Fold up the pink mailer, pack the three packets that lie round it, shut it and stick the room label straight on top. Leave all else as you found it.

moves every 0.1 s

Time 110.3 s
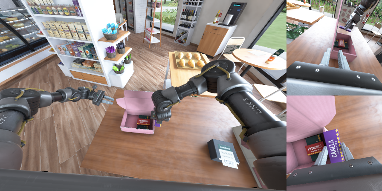C547 R527651333506593536599500485043e574553323 L446639362594534491490500400025e380573307

R440496509502497500500
R441498510502497500500
R442504512502497500500
R447511513502497500500
R467525509
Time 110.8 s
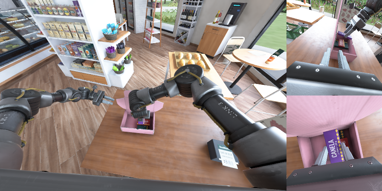C547 R501653339505592538599499489043e548557321 L446640362594534491490500400025e380574307

R487537504
R501537501
R503529500
R502517500e505519498
R501510499500500500513e507515499
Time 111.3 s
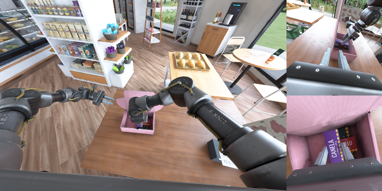C547 R497668339504592539599500489043e544569318 L446640362594534491490500400025e380573307

hold
R501501500
hold
hold
R500500500
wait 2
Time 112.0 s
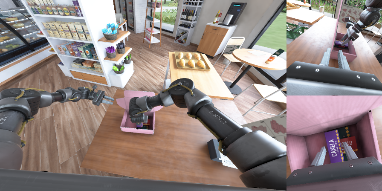C547 R498669340504592539599500489056e545571318 L446640362594534491490500400025e380573307

hold
R501480500500499500500
R502461498498501502496
R506455487489509510500
R511464474478518518492
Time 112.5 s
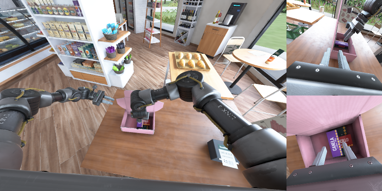C547 R499656336499595531598507482047e551563321 L446640362594534491490500400025e380573307

R520470471472523523500
R527472475471525525496
R532473484471524526500
R533471492471524527496
R532470501471524528500e587514472
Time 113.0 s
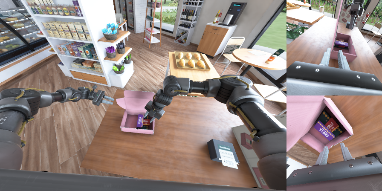C547 R512642327461592491573525436039e592566319 L446640362594534491490500400025e380573307

R530469508472523529496
R528467516473523529500
R527466522474523530496
R523465529476524532500
R520465533479524534493
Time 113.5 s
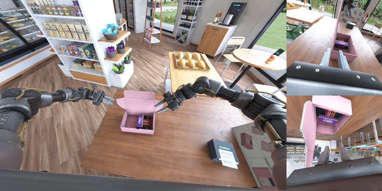C547 R525625337417553484529516406025e622575302 L446640362594534491490500400025e380574307

R516465538481523535500
R512467540485522535500
R506474537489519530500
R501482529493515524500
R498491519497509516500
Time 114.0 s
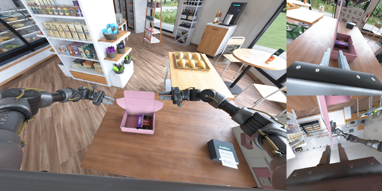C547 R528613354400506506494502400024e626593290 L446640362594534491490500400025e380573307

R498498510498506510500
R499500504
hold
hold
hold
R488500503498500500500 L516500501497500500500
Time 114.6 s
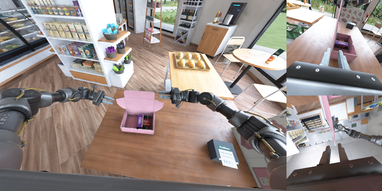C547 R528613356400500510490500400024e624598288 L446640362594534491490500400025e380573307

R478500505497500501500 L531499501495500500500
R476500505 L534499501496500500500
R483500503499500500476 L523500500498500501476
R491500501 L511500499
L504499498500500500500
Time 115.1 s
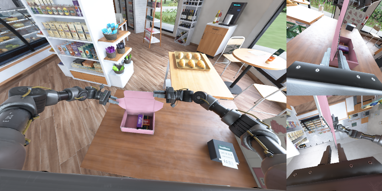C547 R520613357400500510491497401020e618600291 L457640362593534489490495401023e384574310

R500500499
hold
hold
R501500499501500500500
R500500495508500499500
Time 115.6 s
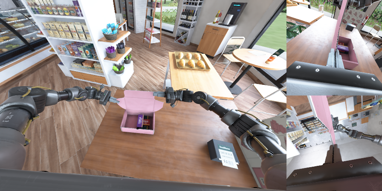C547 R519613357400500510490497401002e618600291 L458640362593534489490495401002e384574310

R500500491516500499500
R499501487525500498500
R499503485532499497500
R499506484538499496500
R499509483543499496500e510495495
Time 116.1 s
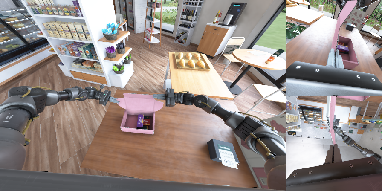C547 R519614351400500510491540409002e622600289 L458640362593534489490496401002e384574310

R499513483547500496500e510495495
R499516485550500495500e507496497
R499518488551500495500
R500520491550499494500
R500521494550500494500
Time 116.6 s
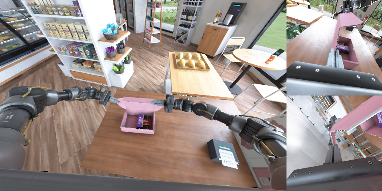C547 R518620345401499510495592461002e625599287 L458640362593534489490496401002e384574310

R500522498551500495500
R501522502550500495500
R501520505548500495500
R501518508546501495500
R501515509543501495500
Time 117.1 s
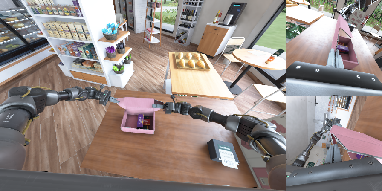C547 R518631345400499509504586550002e622599290 L458640362593534489490496401002e384574310

R501512510537501496500
R501509509531501497500
R501505506521500498500
R500503504513500499514
hold
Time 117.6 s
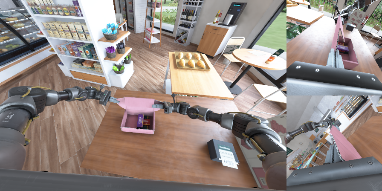C547 R519636349400500509508556582002e618598293 L458640362593534489490496401002e384574310

hold
hold
R504501500
R521500498496501500500
R538499496494500500500
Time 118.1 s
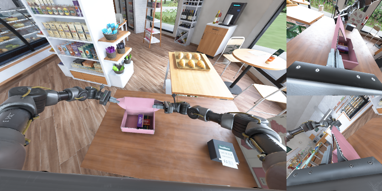C547 R521635349400500509508554584016e620598292 L458640362593534489490495401002e384574310

R542500493500499496500
R533500491509497492500
R526501491514497489500
R525502492515496489508
R526503494515496489500
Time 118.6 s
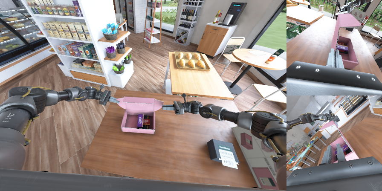C547 R538636345401512507511542590016e631588289 L458640362593534489490495401002e384574310

R527504497516496489500
R523505506516497489500
R515507514515497489500
R506508521515496488500 L500500500
R498507522514496489500
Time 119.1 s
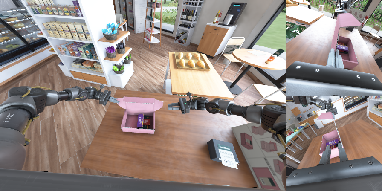C547 R547639350404529506511514598024e632578292 L457640362593534489490495401002e384574310

R495504516509498493500
hold
R501500500501500499500
R501499499
hold
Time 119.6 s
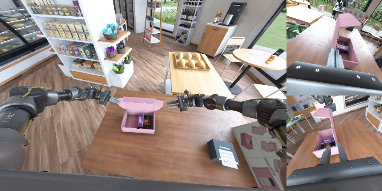C547 R546640353406534507509505599024e630576295 L457640362593534489490495401002e384574310

hold
hold
R484500504500499500500
R470500508500498500500
R466500507e479502517
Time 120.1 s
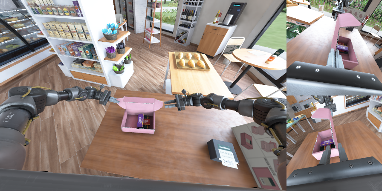C547 R540640355406534506508505600024e626577298 L457640362593534489490495401002e384574310

R477501504500499500476
R489500501500500500500
R497499500
hold
hold
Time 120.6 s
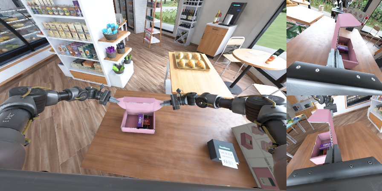C547 R534640356406534505507505600002e622577301 L457640362593534489490495401002e384574310

hold
R500500499500501500500 L500499499500499500500
R499500497500507500500 L500499496500492500500
R499500494500514500500 L499499493500484501500
R497499491500521499500 L500500490500478501500
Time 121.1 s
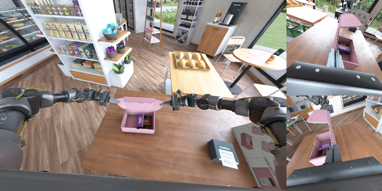C547 R534640355407535510513505599002e626577298 L457640361594535496497495400002e378573306

R496499489500525499500 L501500489500474501500
R495499489499528499500 L503499489499471501500
R494499490499529500500 L504499489499470501500e476504471
R492499490500530500500 L506499489500471500500e485508478
R491499490500530500500 L507499489500471500500e491511483
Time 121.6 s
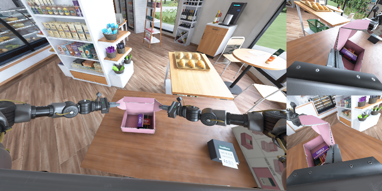C547 R532640350425537555560504580002e634584287 L459639356582537543548496412002e365574291

R491499492500527500500 L507499491500473500500
R491499494500525500500 L507499492500475500500
R492500496500521500500e477534499 L507500495500479500500
R494500496500516500528 L506501496500484500528
R496500498500509501500 L504500498500492500500
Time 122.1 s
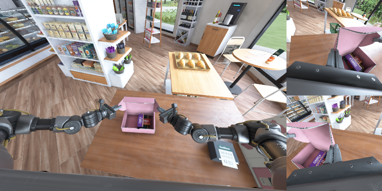C547 R529639347452539579586502551002e625600285 L461639352559539571578497437002e366583288

R498500499500503501500
R499500500
hold
hold
R499500500500499500540 L501500501500500499540
